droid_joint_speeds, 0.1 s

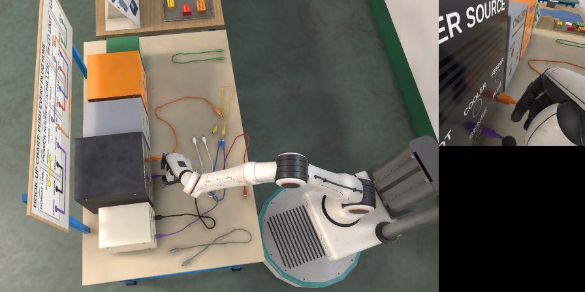R joints 25 48 87 114 -37 -21, 720 -412 74, 46 -10 -88, -21 -98 0, 13, tips 24 42 155, 25 91 156, 9 62 103, -14 58 90, -30 56 81. Torso joints 584. Base. Camera 693 146 1683, -15 -35 -93, -94 33 3

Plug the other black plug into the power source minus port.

[0.01, -0.03, 0.04, -0.02, 0.01, 0.01, 0.90, 0.000, 0.000, 0.000, 0.000, 0.000, 0.000, 0.000, 0.000, 0.000, 0.000, 0.000, 0.000, 0.000, 0.000, 0.000, 0.000, 0.000, 0.000, 0.00]
